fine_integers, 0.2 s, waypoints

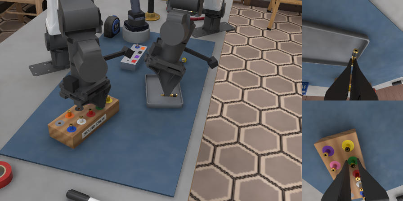R 371 -300 53, 0 -1 -100, 92 40 0, 19. L 397 -113 42, -2 -41 -91, 93 -35 13, 5. Camera 1022 -548 583, -68 42 -60, 50 87 4
37126,-29965,5257,17233,26231,-84,1865,39731,-11261,4159,23079,15558,-3560,489

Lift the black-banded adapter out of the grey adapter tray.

37072,-29957,5163,17244,26247,-99,1853,39478,-11575,4921,20319,18447,-5112,0
